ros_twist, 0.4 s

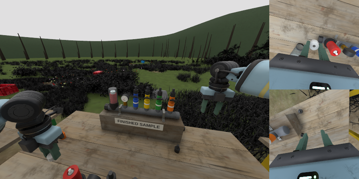R 602 -381 230, 0 -1 -100, -32 -95 1, 45. L 435 303 158, 1 0 -100, -21 -98 0, 29. Base. Camera 217 0 501, 93 0 -37, 0 -100 0

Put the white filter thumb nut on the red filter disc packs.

right_twist: {linear: {x: 0.000, y: 0.000, z: 0.000}, angular: {x: 0.00, y: 0.00, z: 0.00}}
right_gripper: {position: 0.045}
left_twist: {linear: {x: -0.052, y: -0.197, z: 0.043}, angular: {x: 0.00, y: 0.00, z: 0.00}}
left_gripper: {position: 0.000}
cmd_vel: {linear: {x: 0.000, y: 0.000}, angular: {z: 0.000}}
